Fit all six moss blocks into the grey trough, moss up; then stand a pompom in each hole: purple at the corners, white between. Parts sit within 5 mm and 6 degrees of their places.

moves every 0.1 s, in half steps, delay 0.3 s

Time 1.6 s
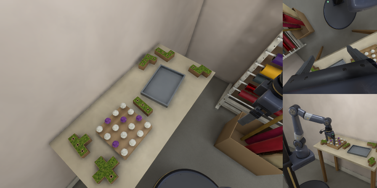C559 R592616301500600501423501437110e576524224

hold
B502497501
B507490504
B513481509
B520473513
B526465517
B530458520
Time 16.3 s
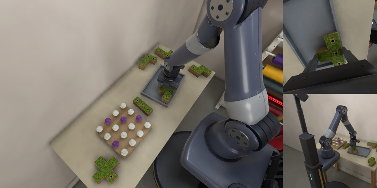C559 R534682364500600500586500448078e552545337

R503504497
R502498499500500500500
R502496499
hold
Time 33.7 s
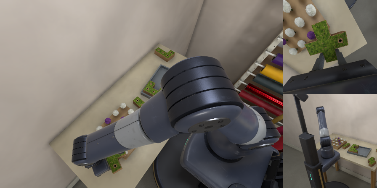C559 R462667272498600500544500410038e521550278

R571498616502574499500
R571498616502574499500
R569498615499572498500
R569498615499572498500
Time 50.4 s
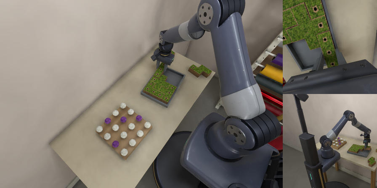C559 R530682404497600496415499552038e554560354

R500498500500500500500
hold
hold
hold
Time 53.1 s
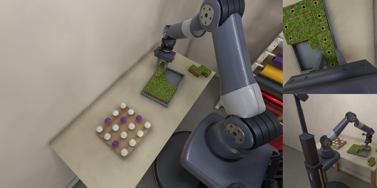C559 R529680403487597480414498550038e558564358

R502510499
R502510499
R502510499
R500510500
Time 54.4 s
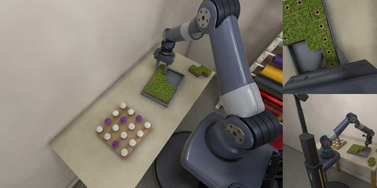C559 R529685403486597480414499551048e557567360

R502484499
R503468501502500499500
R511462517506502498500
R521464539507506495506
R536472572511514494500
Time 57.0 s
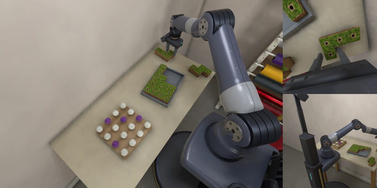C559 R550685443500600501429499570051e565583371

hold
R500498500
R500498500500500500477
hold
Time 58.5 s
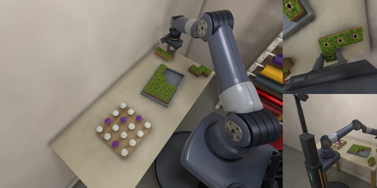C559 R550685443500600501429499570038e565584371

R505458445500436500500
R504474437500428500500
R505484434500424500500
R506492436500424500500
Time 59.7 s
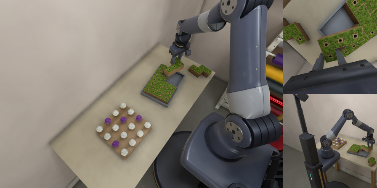C559 R552671409500600502421501439038e567553352

R503510484498480501500
R501510491
R500508496500498500500
hold
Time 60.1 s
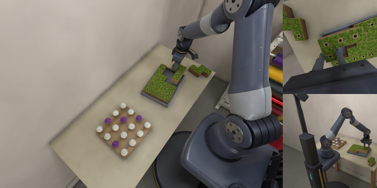C559 R552673401500600501447501415038e567549348

R500500500
hold
hold
hold
R500502500
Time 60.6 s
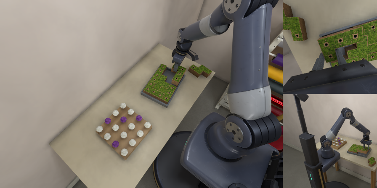C559 R552674400500600501449501414038e567550348

R496504501
R494506502
R494506502
R496508501
R497508499
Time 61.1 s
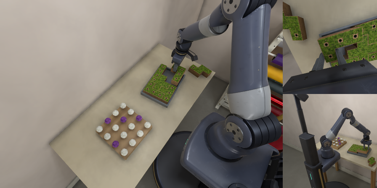C559 R552675401500600501449501414038e566550349

R499508496
R500508494
R498508494
R498508494
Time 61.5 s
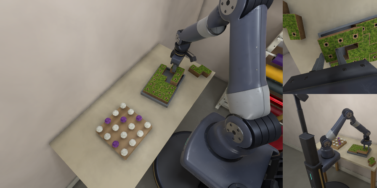C559 R551677401500600501449501414038e566552350

R500508496
R501508497
R503508497
R503508497
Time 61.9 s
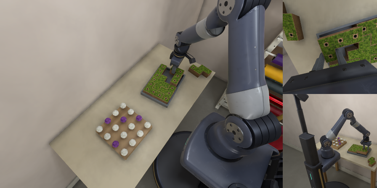C559 R550679400500600501449501414038e565552351

R504508499
R504508499
R506508498
R506510498
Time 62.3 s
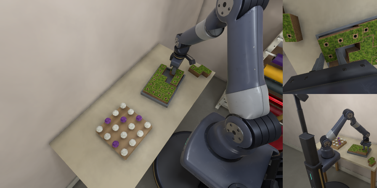C559 R551681400500600501449500414038e565553352

R504508499
R504508500
R504506499
R502504499
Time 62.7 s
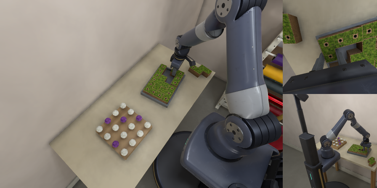C559 R552684399500600501449500414038e565555353

R502502499
hold
hold
R502500499500500500510
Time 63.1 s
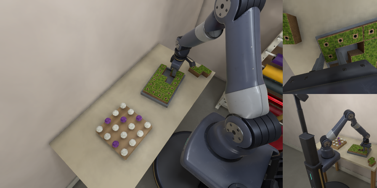C559 R552685400500600501449500414038e565556354

R502500499500500500507
hold
hold
hold
hold
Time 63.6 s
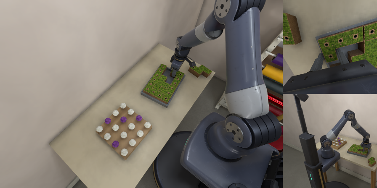C559 R552685400499600501449500414046e565556354

R501498497
R505498496
R507498495503498501500
R507500495
R506500498500500500500
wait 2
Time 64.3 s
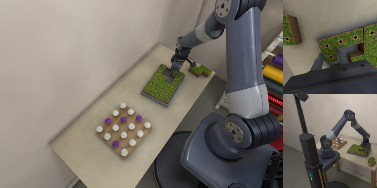C559 R553685399499600501449501414045e565555354

R501498497
hold
hold
R500496500
R498488501
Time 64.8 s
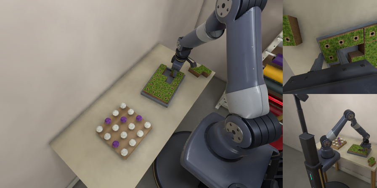C559 R553685399499600501449501414045e566555354

R498474501
R511466502500502500540
R532464505500506500540
R559470510500512500540
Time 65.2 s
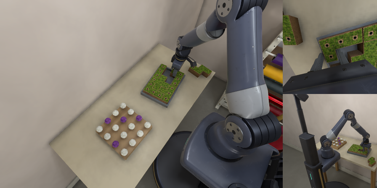C559 R553683399499600501449501414045e566555353

R587480514500518500536
R608490519500522500500
R617498522500524500500
R610504521499522498500
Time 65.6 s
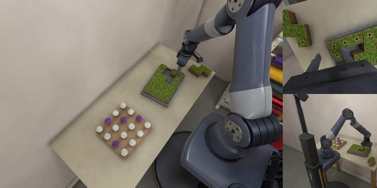C559 R562677401499600501444501417068e570550350

R592508517501518497500
R568512511502514499500
R541516506500508500500
R518518504499504498500
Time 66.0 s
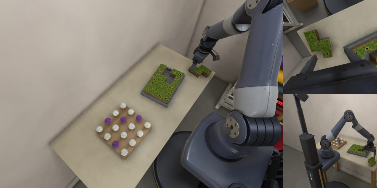C559 R586677405500600501431501428091e584551352

R504512500
R499506498
R499502498
hold
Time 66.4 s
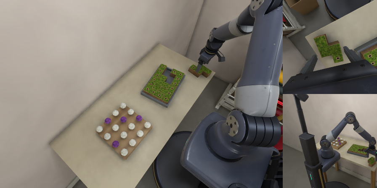C559 R594680407500600501427501432091e590554355

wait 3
R499506498
R499514498
R499518498
R499516498
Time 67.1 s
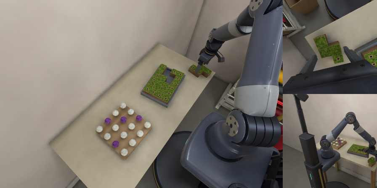C559 R594681407500600501427501432091e590554355

R499512498
R500506500
hold
hold
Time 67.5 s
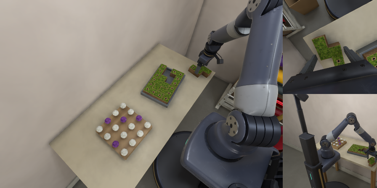C559 R594684407500600501427501432091e590556357

R501498497500500500477
hold
hold
hold
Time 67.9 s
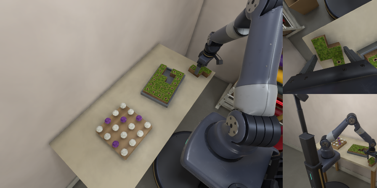C559 R594685407500600501427501432091e590557358

hold
hold
R499484498
R497466499501502502500
R488448496501508502500
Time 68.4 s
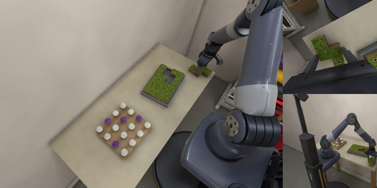C559 R594685407500600501427501432078e590557358

R476436492500518500500
R452440486500534500500
R429456482500550500500
R411474478500562500500
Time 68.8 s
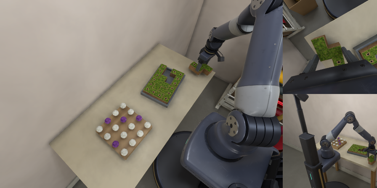C559 R592677406499600501424501436078e589553354

R403488475498568501500
R400496471499572503500
R398498474501572502500
R403500475501570502500
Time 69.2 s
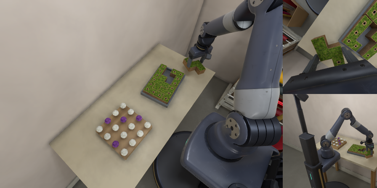C559 R576669402500600502405501470078e581546347

R405502476499568503500
R422504480499558503500
R439508485498546501500
R462512489500528500500
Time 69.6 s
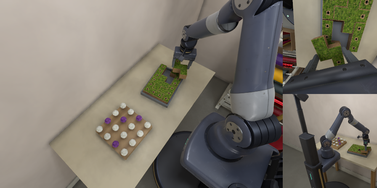C559 R554669397500600502403500523078e570545344

R478514493501514502500
R492512496501506502500
R500506500
R502502499
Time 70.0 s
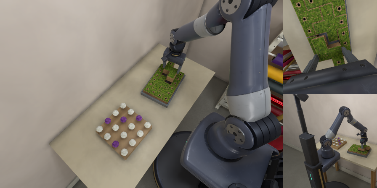C559 R542671394500600501413500550078e562547343

hold
hold
R500500500
hold
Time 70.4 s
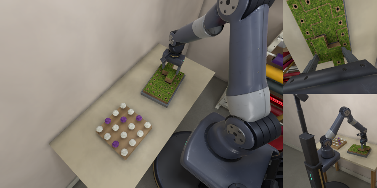C559 R541673394500600501414499551078e561548344

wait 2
R501502497
R501504497500502500500
R502508499
R500508500
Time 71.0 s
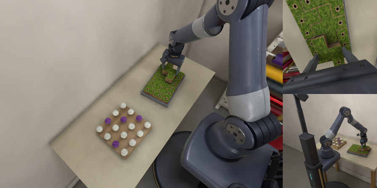C559 R541673394500600501414499551078e561548344

R500508500
R500508500
R502510499
R501510497
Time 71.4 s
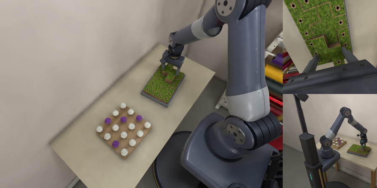C559 R541675394500600501415499552078e561549345

R501510497
R499508498
R500508500
R502510499
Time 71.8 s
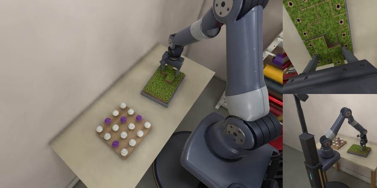C559 R541677394500600501415499552078e560550347

R502510499
R501508497
R501508497
R501510497
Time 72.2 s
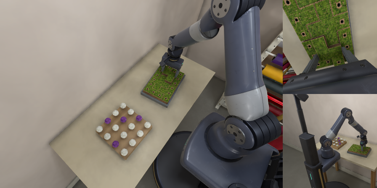C559 R541680394500600501415499552078e560551348

R502508499
hold
hold
hold
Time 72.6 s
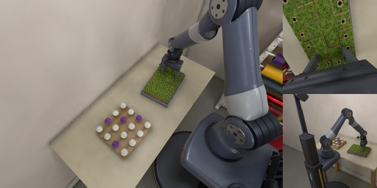C559 R541682394500600501414499552078e559553349

R499498498500500500510
R499498498500500500507
hold
hold
hold
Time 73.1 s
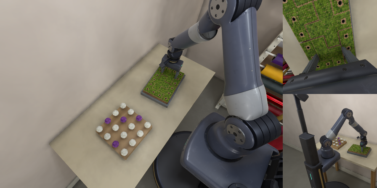C559 R541682394500600501414499552083e559553349

R502500499
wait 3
R499484498
R498466494
R490448478
R478440459500500500460
R459450430500500500460
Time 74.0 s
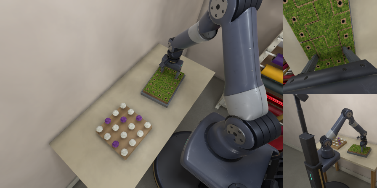C559 R541681394500600501415499552085e559552349

R444470408500500500460
R438488397
R436496392
R434498392498500501500
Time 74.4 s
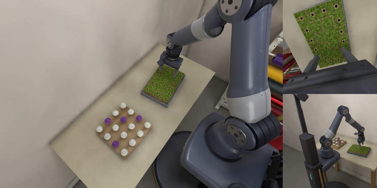C559 R536670385500600501415499552072e559544338

R434500392
R436500392
R436500392
R435500394
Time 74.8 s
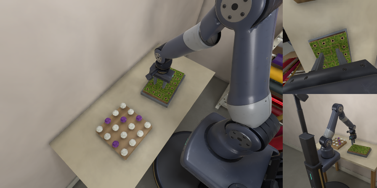C559 R521668362500600502415499552041e552539325

R438502397
R444506408
R455512425
R471520451
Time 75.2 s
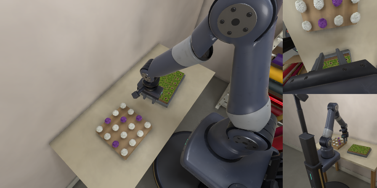C559 R507668339500600501415499552041e544537313

R485522476
R494518489
R499510498
hold
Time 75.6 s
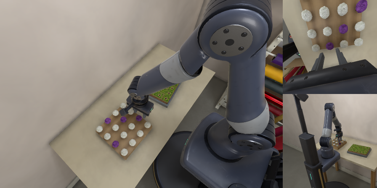C559 R497671322500600501414499552041e537539306

R501502502
hold
hold
hold
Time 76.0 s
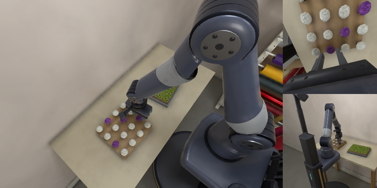C559 R496674321499600501415499552041e534541306

hold
hold
R503498501
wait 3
R500512500
R500526500
R500534500
R503534501
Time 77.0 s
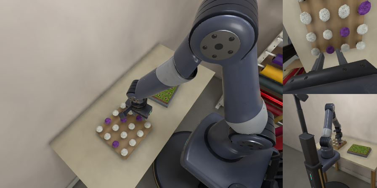C559 R496674321499600501415499552041e534541306

R501522502
R501508502
R502502499
hold
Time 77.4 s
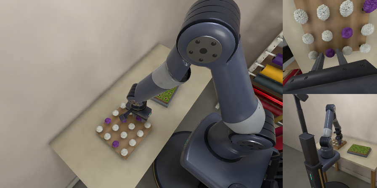C559 R495681321499600501414499552041e529545308

hold
R503498501500498500478
hold
hold
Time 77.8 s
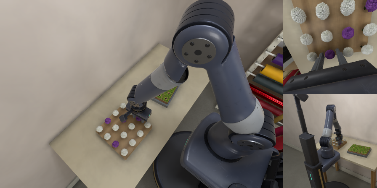C559 R495682321499600501415499552041e528546308

R502500499
hold
hold
R502484499
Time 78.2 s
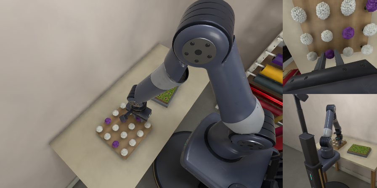C559 R495682322499600501414499551029e528546308

R502466499
R501448502
R504440509
R511446534
R519460563
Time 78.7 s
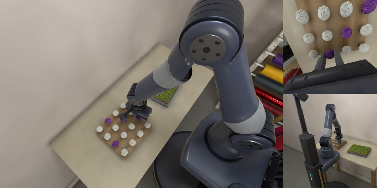C559 R495677321499600501414499551028e531544307

R526476593
R530490613
R532498620
R532500620
